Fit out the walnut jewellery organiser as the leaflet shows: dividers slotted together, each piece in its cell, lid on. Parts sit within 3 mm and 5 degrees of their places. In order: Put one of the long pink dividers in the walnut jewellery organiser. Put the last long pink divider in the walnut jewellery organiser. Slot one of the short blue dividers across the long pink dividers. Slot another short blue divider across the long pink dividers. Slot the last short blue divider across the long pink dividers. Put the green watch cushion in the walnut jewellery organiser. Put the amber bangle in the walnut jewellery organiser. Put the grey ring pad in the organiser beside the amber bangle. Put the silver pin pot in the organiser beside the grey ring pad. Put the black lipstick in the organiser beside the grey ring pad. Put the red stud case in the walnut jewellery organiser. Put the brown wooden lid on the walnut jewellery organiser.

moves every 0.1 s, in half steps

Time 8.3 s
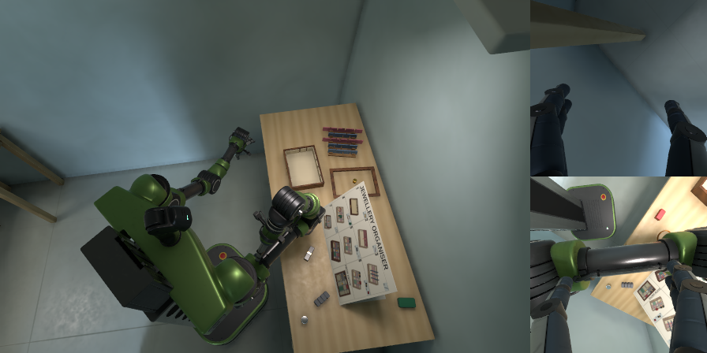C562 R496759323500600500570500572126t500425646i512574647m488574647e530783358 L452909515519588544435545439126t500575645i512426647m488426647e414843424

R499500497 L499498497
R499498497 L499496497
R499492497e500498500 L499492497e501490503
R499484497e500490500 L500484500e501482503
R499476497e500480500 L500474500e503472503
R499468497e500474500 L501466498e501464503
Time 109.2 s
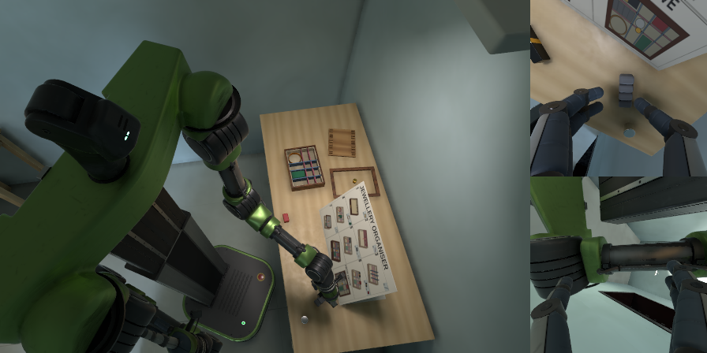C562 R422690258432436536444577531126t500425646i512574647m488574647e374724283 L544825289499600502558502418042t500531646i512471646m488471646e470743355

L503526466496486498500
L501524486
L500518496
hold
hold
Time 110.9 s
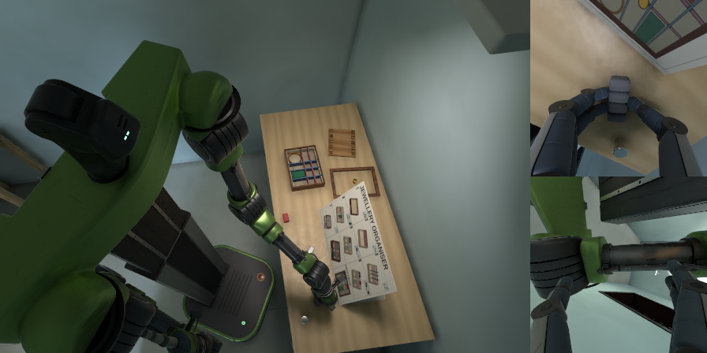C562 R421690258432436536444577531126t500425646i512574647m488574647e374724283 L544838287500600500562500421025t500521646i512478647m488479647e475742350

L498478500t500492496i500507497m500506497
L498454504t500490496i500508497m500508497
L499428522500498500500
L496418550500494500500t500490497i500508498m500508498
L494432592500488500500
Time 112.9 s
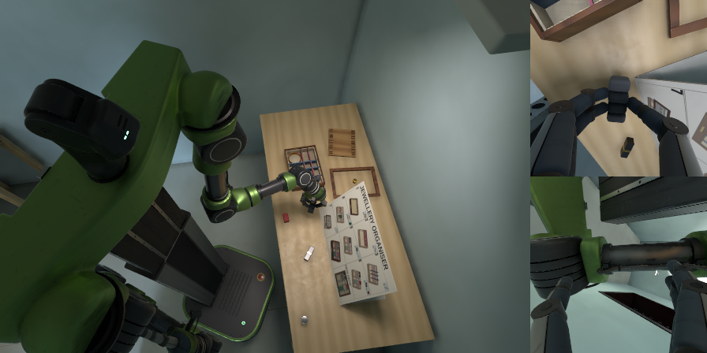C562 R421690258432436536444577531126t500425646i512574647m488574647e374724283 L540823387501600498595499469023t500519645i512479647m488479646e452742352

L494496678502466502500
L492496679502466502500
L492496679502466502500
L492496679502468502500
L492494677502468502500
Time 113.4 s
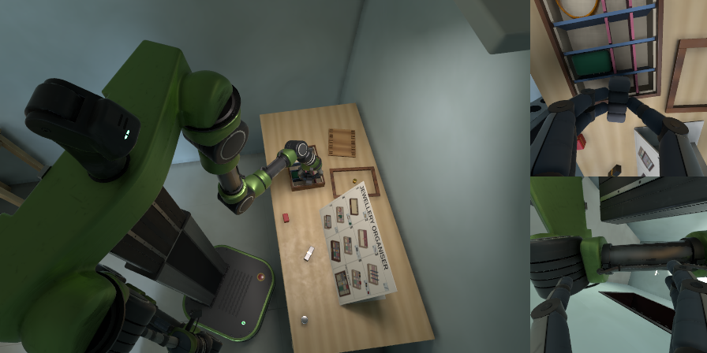C562 R422690258432436537444577531126t500425646i512574647m488574647e375724283 L539822422501600499600499492023t500519645i512479647m488479646e467743362

L491494673502468502500
L493496660502468500500
L492498642502472500500
L495506604502480500500
L495514568502488500500
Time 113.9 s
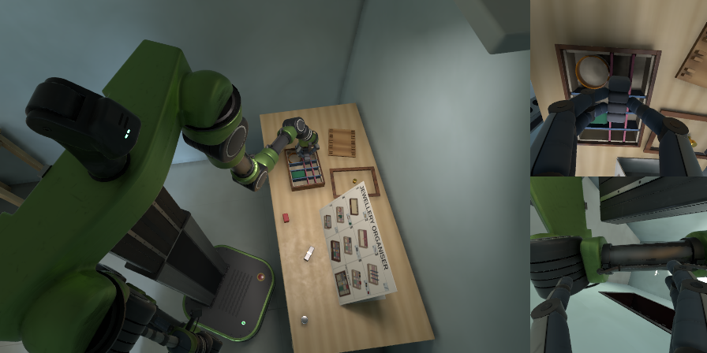C562 R422689259432436537444577531126t500425646i512574647m488574647e375724283 L538822453501600499599500512023t500519645i512479647m488479646e478740381

L497520534
L499520514502496500500
L500514502
hold
hold
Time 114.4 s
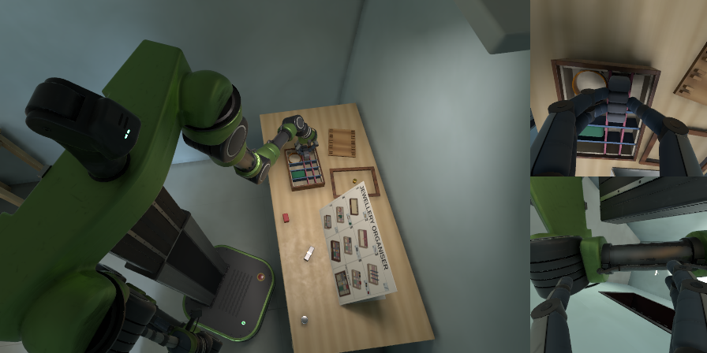C562 R422690258432436537444577531126t500425646i512574647m488574647e375724283 L537826457500600499599500515023t500519645i512479647m488479646e480738385

hold
hold
L500508498500506504500
L502518498498512508500
L502528498
L502530498498506506500t500493498i500507498m500507498
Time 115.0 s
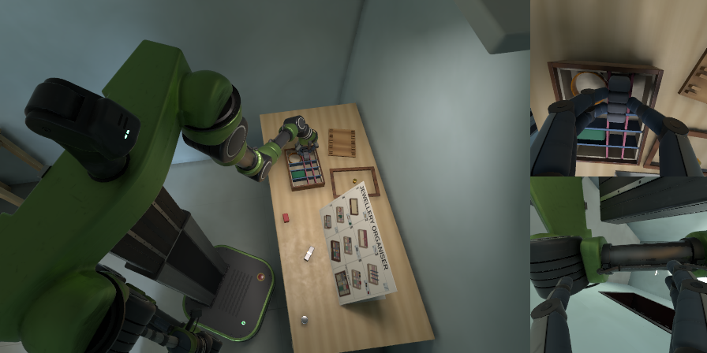C562 R421690258432436537444577531126t500425646i512574647m488574647e374724283 L538829457498600499599503511023t500519645i512479647m488479646e482737388

L500522496t500498499i500502499m500502499
L500514496t500501500i500499500m500499500
Lt500502500i500498500m500497500
L498500498t500503500i500497500m500496500
Lt500503500i500497500
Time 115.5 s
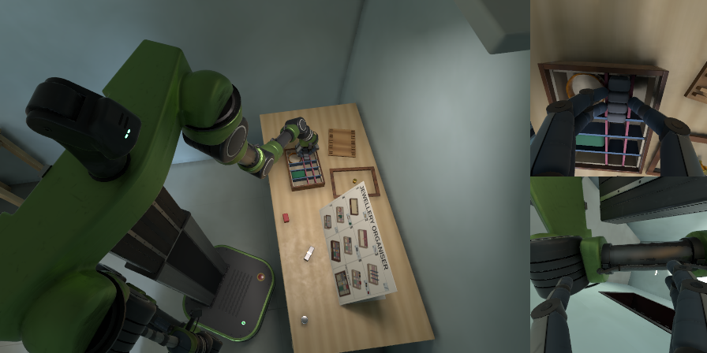C562 R422690259432436537444577531126t500425646i512574647m488574647e375724283 L538832457496600499599504510028t500522645i512477647m488476646e483736390

Lt500503500m500499500
Lt500503500
hold
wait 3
L500494498t500503500i500498500m500497500
L500474498
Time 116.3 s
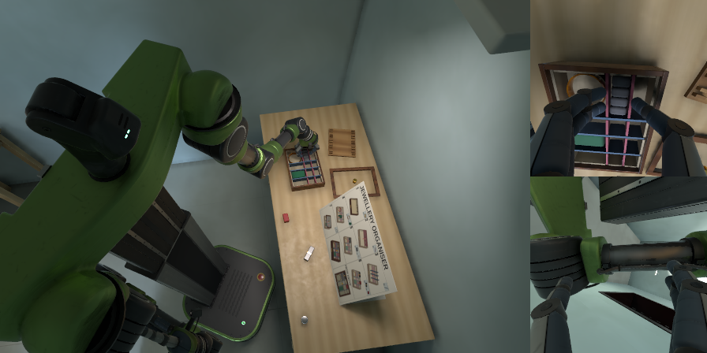C562 R422690259432436537444577531126t500425646i512574647m488574647e374724283 L538832457496600499599504510035t500527645i512474647m488475646e483736390

L498456490500506500500i500498500
L496452452500530500500
L494462408500558498500
L490480364500584498500
L489494342500600498500
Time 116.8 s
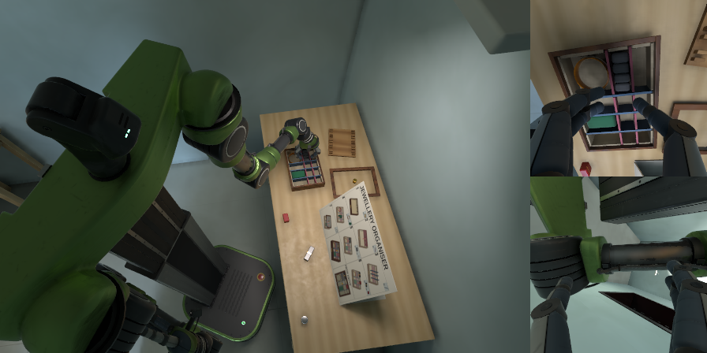C562 R422690259432436536444577531126t500425646i512574647m488574647e375724283 L537825446496600500599504485039t500529645i512472647m488472646e478740380

L489500330500604498500
L488504326498602498500
L486504324498590498500
L486504324498578500500
L486502322498564500500
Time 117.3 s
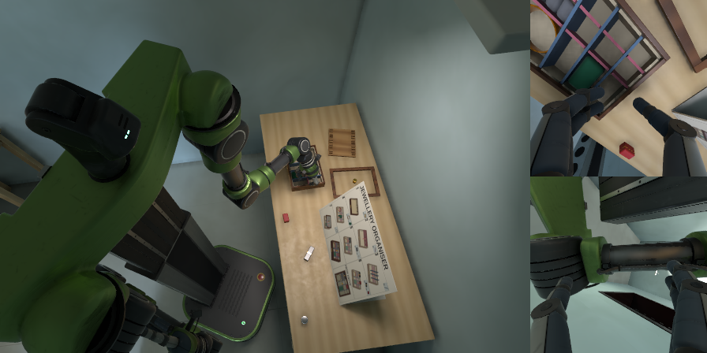C562 R422690258432436536444577531126t500425646i512574647m488574647e374724283 L535825412498600502569503428040t500529645i512472647m488472646e468743363

L486502322496554500500
L486500322496544498500
L484500325496536498500
L484500325498530498500
L484500327498524500500
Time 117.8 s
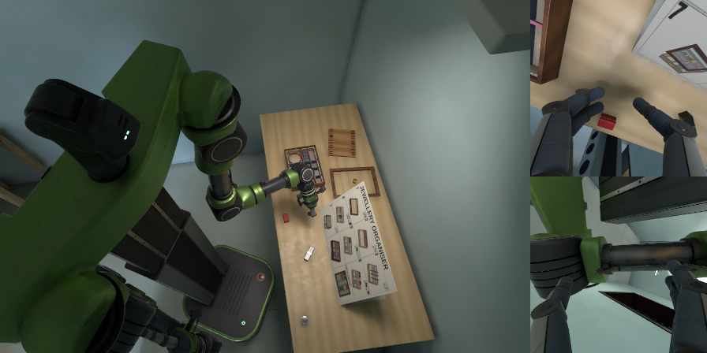C562 R421690258432436536444577531126t500425646i512574647m488574647e374724283 L533825377499600502543503410040t500529645i512472647m488472646e453742353

L486500326498518500500
L486498324496514500500
L486498324496512498500
L486498324
L486498324496506498500
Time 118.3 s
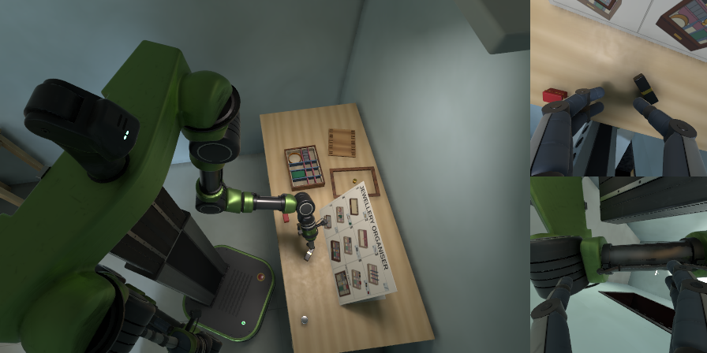C562 R421690258432436536444577531126t500425646i512574647m488574647e374724283 L530825343499600502533503406040t500529645i512472647m488472646e443741360

L488498322
L488498322
L488496320496502498500
L486496320
L488496320496502500500
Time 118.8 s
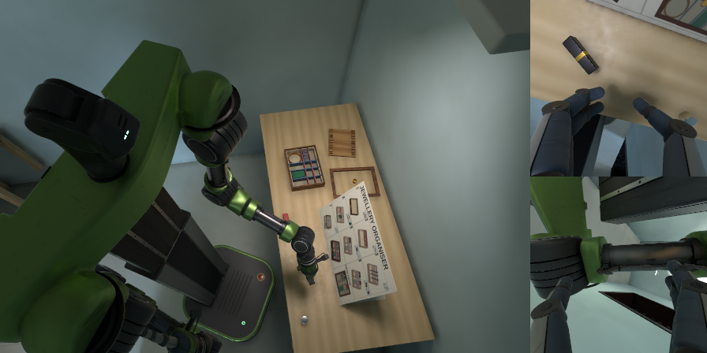C562 R421690258432436536444577531126t500425646i512574647m488574647e374724283 L527825308500600502531502405040t500529645i512472647m488472646e452742367

L488496320496502500500
L488496320496502500500
L487498334496502500500
L488502354
L491510394498502500500
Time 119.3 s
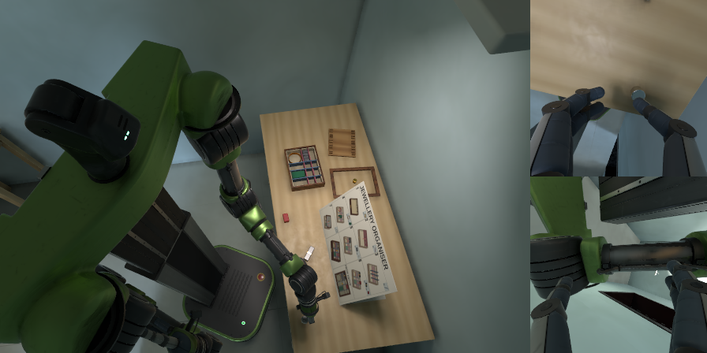C562 R422690258432436536444577531126t500425646i512574647m488574647e374724283 L525824275500600501529501404040t500529645i512472647m488472646e468743355

L493520434
L497526468
L497526488
L500518496
hold
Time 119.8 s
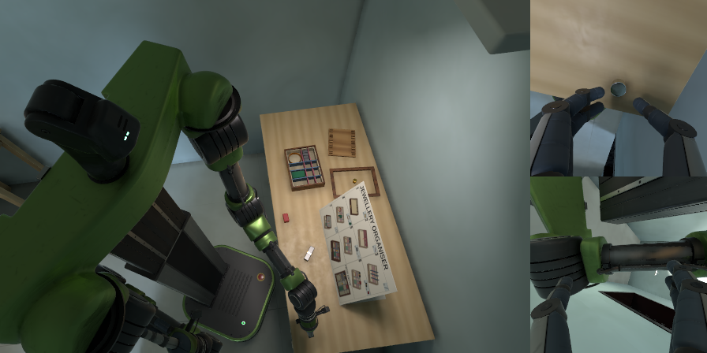C562 R422690258432436536444577531126t500425646i512574647m488574647e374724283 L525829266499600501528501404040t500529645i512472647m488472646e473742348

hold
hold
hold
L502512502498500500500
L504524502
L506536502498500498500
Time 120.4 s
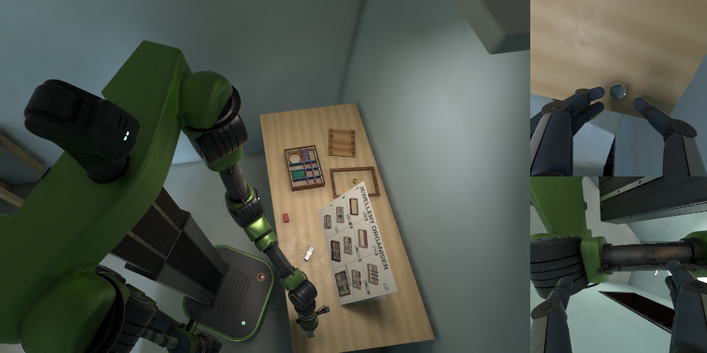C562 R421690258432436536444577531126t500425646i512574647m488574647e374724283 L525831266499600500528500404040t500529645i512472647m488472646e473742348

L504542502t500496500i500505500m500504500
L502542502t500495500i500506500
L500536502t500495500m500504500
L500524502t500495500i500506500m500504500
Lt500495500i500506500m500504500
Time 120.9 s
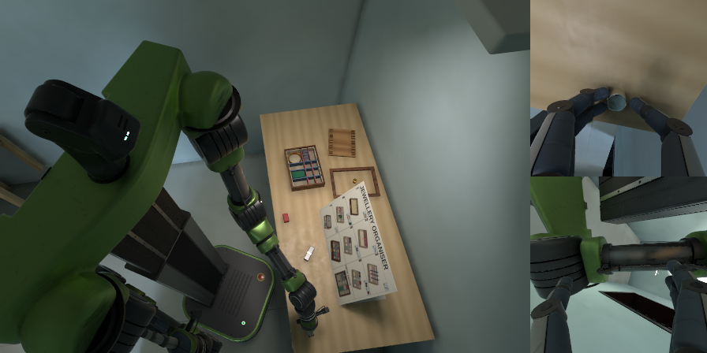C562 R422690258432436536444577531126t500425646i512574647m488574647e374724283 L526838266500600500528499404029t500523645i512479647m488477646e476741345

Lt500495500i500506500m500504500
Lt500495500i500506500m500504500
Lt500499500i500501499m500499500
L498496500t500496498i500504498m500502499
L498478500t500493497i500506497m500505498
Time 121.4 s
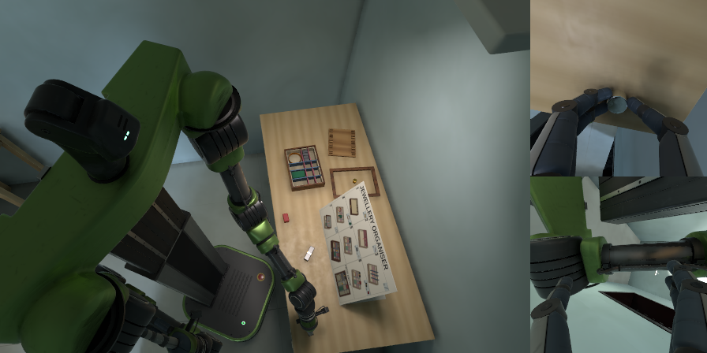C562 R422690258432436536444577531126t500425646i512574647m488574647e374724283 L526839266500600500528499404022t500520645i512483647m488479646e476741344

L500454504500502500500t500490496i500508497m500508498
L501430520500510500500t500491497
L504418544500524500500
L506434586500548500500
L511456622500568500500
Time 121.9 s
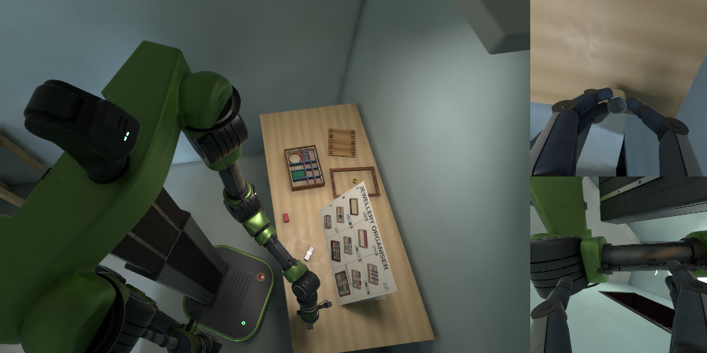C562 R421690258432436536444577531126t500425646i512574647m488574647e375724283 L526826275500600500513500401020t500519645i512483646m488480646e471743352

L512480648500570500500
L515492658498560500500
L515498662498534500500
L513500666500510500500
L511502668502486500500
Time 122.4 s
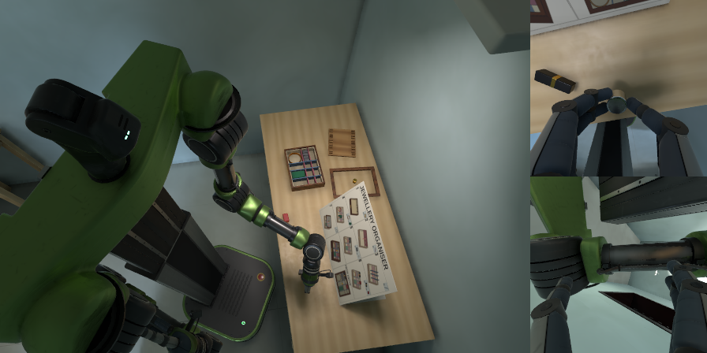C562 R422690258432436537444577531126t500425646i512574647m488574647e375724283 L530825306500600498484498401020t500519645i512483646m488480646e461743362

L511502668502472500500
L511500668502460500500
L513500670502452502500
L511500670502444502500
L513500670504438502500
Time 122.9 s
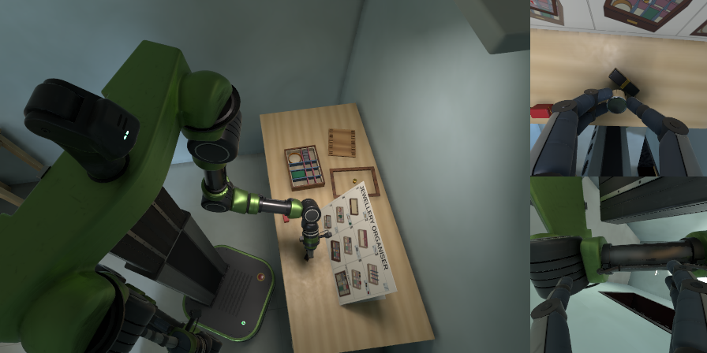C562 R421690258432436537444577531126t500425646i512574647m488574647e375724283 L532825339500600498513498401020t500519645i512483646m488480646e449742360

L511500670504434500500
L511498670504430500500
L511498672504428502500
L513498672504424502500
L513498672502422502500
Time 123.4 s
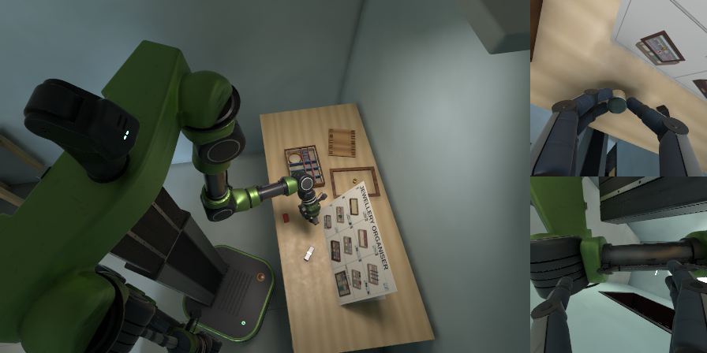C562 R421690258432436536444577531126t500425646i512574647m488574647e374724283 L535824373500600498557498418020t500519645i512483646m488480646e450742353

L511498672502422502500
L512498674502422502500
L512498674502422502500
L514498674504420502500
L513496672504420502500
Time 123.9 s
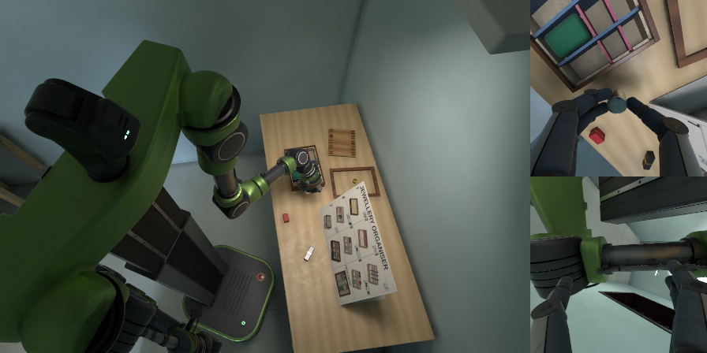C562 R421690258432436537444577531126t500425646i512574647m488574647e375724283 L537824406500600498591499458020t500519645i512483646m488480646e461743356

L513496672502420502500
L513496670502422502500
L511498656502430502500
L510502636502438502500
L506508598502454500500
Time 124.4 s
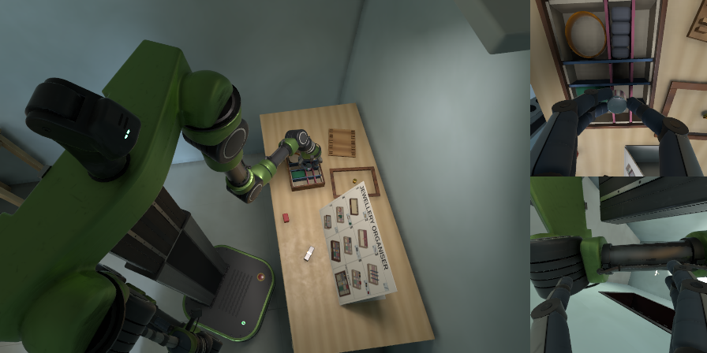C562 R422690259432436537444577531126t500425646i512574647m488574647e375724283 L540824437500600498600500505020t500519645i512483646m488480646e472742369

L505516562502470500500
L501520530
L501522512
hold
hold
